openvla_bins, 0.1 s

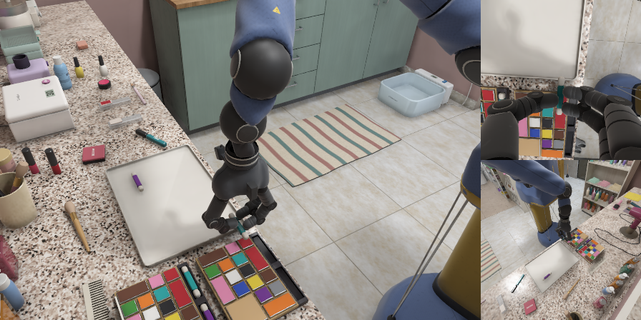R -3 132 805, -3 75 66, 88 -30 38, 5, tips 0 -15 159, 15 12 160, -15 12 160. Base. Camera 667, 0 -77 -64

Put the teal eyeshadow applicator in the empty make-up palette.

138 133 126 129 128 128 0 128 128 128 128 128 128 128 128 128 128 128 128
